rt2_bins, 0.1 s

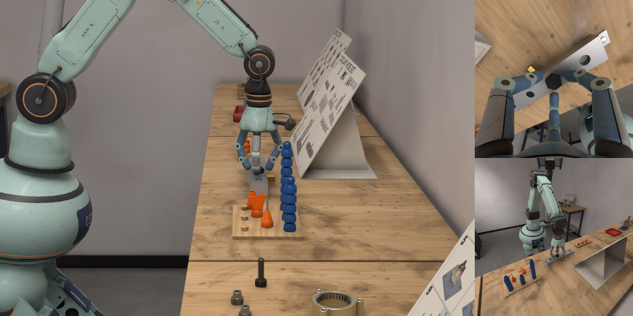R 467 -21 910, -1 1 -100, -92 -38 0, 40, tips 0 -28 147, 25 14 147, -24 15 146. Base. Camera 405 -1854 1410, 1 97 -25, 100 -1 0

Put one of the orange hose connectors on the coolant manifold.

0 128 128 133 128 128 128 182 128 128 128 128 128 128 128 128 128 128 128 128
